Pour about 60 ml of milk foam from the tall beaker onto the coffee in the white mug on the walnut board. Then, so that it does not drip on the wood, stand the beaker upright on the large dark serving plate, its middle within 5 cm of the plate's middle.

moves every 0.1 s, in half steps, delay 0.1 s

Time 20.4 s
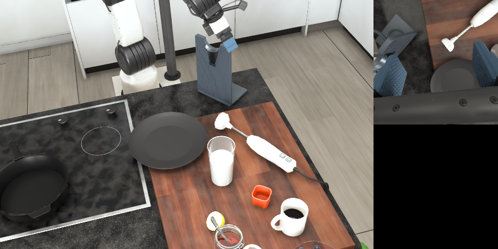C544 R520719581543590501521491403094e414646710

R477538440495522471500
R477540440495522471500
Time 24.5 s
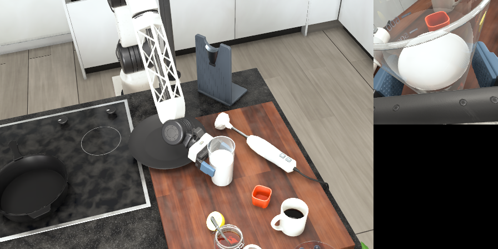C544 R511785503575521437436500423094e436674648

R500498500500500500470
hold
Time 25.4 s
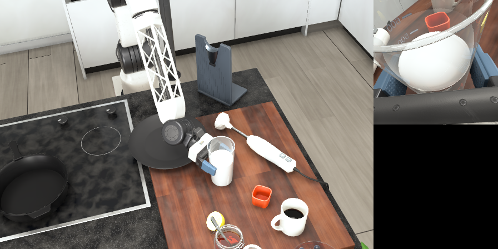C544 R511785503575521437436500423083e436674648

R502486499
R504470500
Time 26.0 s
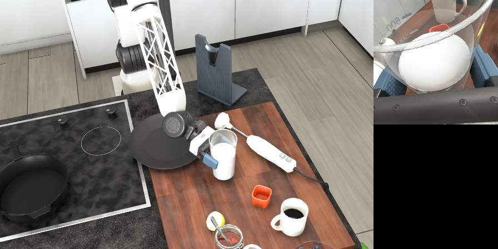C544 R513774502575521437436500423083e435671652

R551436489500496500500
R572450484500494500500
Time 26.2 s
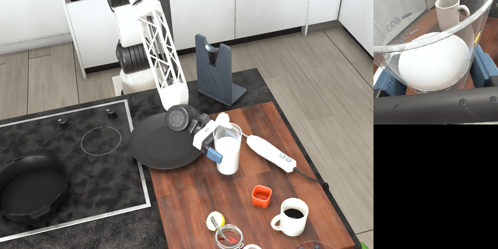C544 R518767502576521438437500423083e435669654

R587470482500490500500
R593486481500490500500
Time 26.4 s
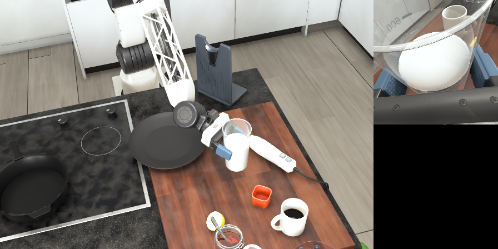C544 R526762500577521440439500421083e437668654

R593496481500490500500
R587498482499492498500
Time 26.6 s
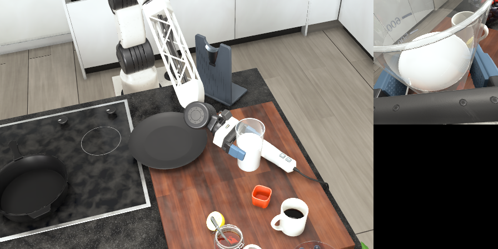C544 R536761498580522443442500419083e441670650

R579498484499492498500
R562498487500494500500
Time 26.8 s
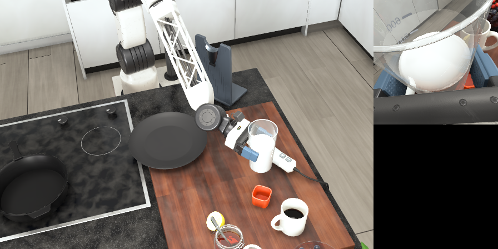C544 R545761496581521446444500417083e445671646

R550500490500496500500
R534498494
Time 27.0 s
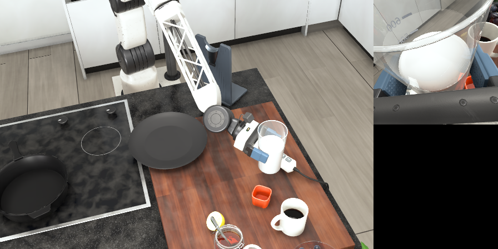C544 R551761494582521447446500416083e448673643

R519500496500498500500
R508498498
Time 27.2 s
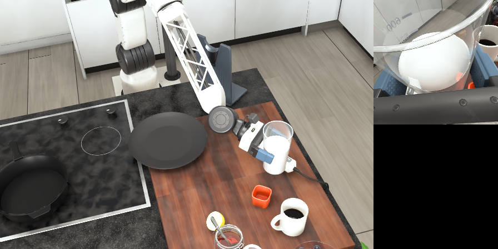C544 R554761494583521448447500415083e450674641

hold
hold
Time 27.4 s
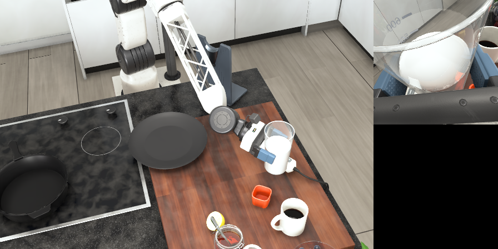C544 R555761494583521448447500415083e451674641

hold
R504500500502500496500
R508502498506500494500
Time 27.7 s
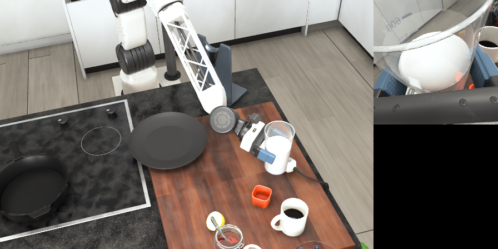C544 R555761494583521448447500415083e451674641

R515504494512500493500
R521506492519500489500
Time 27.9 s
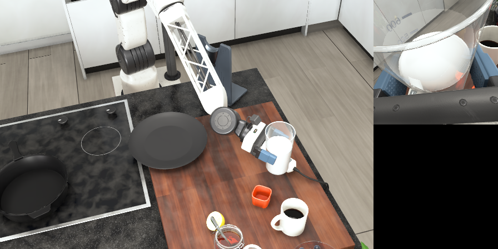C544 R556762493583521449447504415083e451674640

R528508488525500483500
R530508485530500480500
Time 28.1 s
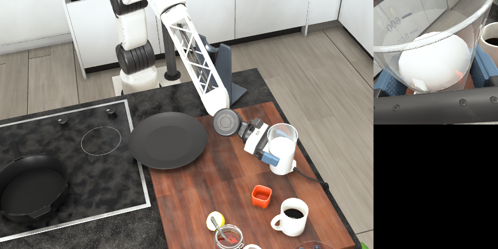C544 R559762492584521451448514416083e453675638

R532512479532500479500
R532512475532500479500
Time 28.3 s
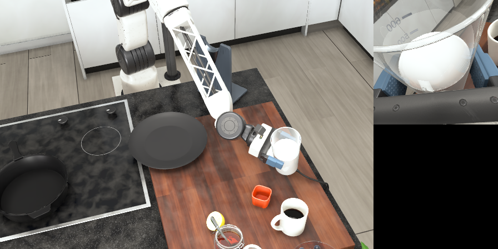C544 R562764490586520453449527418083e455676635

R533512469532500479500
R532508468532500479500
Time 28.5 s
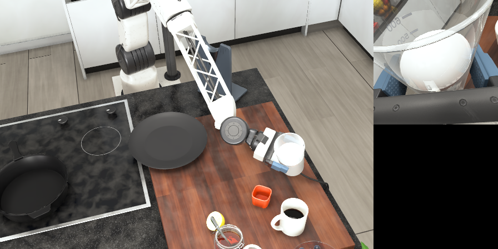C544 R566765488587519455452540422083e457678631

R529510467532500479500
R527508463532500479500
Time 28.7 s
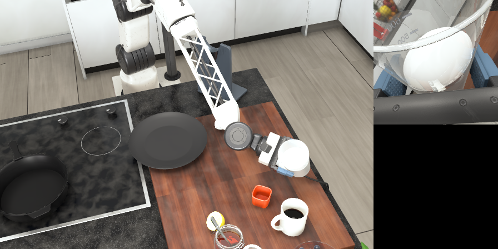C544 R569766484589518458455553428083e460680627

R525508463532500479500
R520508463533500481500
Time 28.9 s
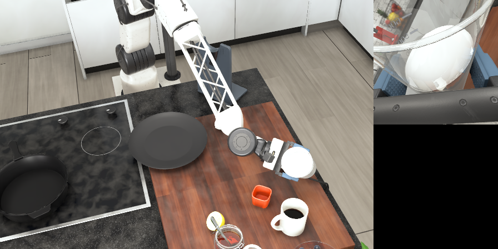C544 R572767480590516460460565435083e462683622

R514504464532500479500
R509502467532500479500
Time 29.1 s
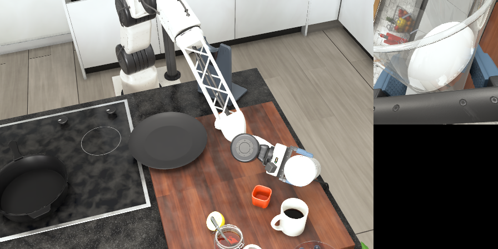C544 R574768476591514462465575444083e464685618

R505498472532500479500
R500494477532500479500
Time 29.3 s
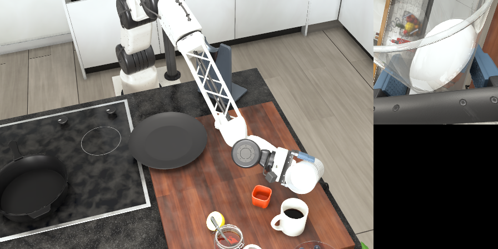C544 R575768473592512463471583453083e465688614

R494494482530500480500
R493492488528500481500
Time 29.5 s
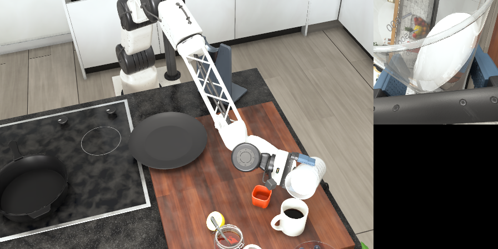C544 R575767471593509464477590463083e465689612

R495494491526500485500
R497492495521500488500
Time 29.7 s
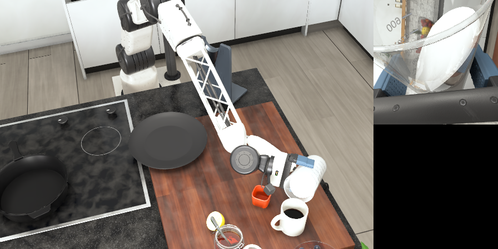C544 R574767469594506465483595473083e465690610

R498494497511500491500
hold
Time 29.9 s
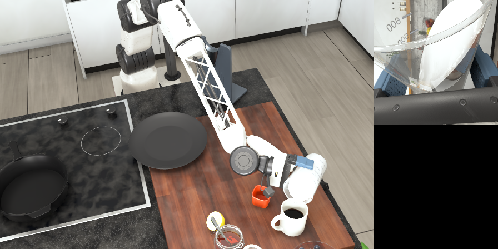C544 R574766469594505466488597480083e465690610

hold
hold
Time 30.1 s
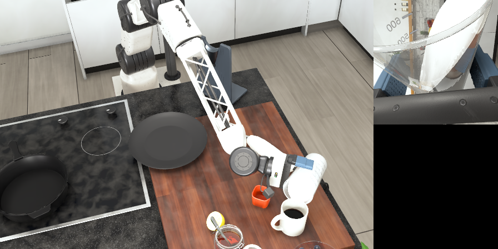C544 R574766469594504466488597480083e465690609

hold
hold
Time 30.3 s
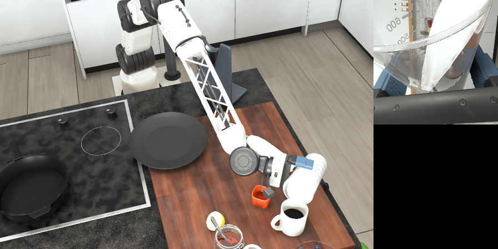C544 R574766469594504466488597480083e465690609

hold
hold
